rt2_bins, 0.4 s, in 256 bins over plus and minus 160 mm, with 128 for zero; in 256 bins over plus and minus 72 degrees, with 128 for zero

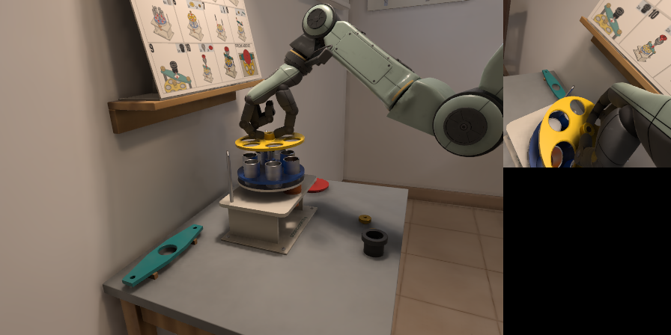R 584 -283 214, 0 0 -100, 99 12 0, 8, tips 23 37 128, 24 73 130, 8 54 76, -14 51 68. Camera 500 439 397, 17 -93 -32, -99 -15 -6

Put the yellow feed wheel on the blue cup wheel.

0 128 128 125 128 126 125 254 128 128 128 128 128 128 128 128 128 128 128 128
